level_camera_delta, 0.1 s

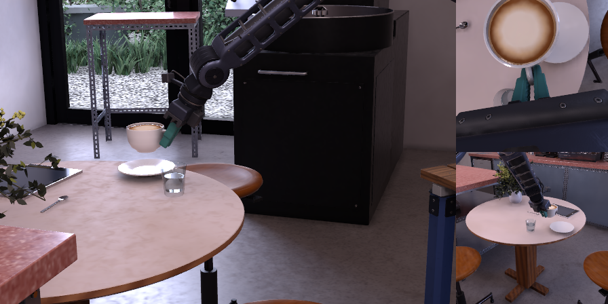R -159 460 1815, -50 85 19, 35 0 94, 8. Camera 572, 0 26 97, 100 2 0

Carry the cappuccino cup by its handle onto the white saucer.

R496520538501500502492
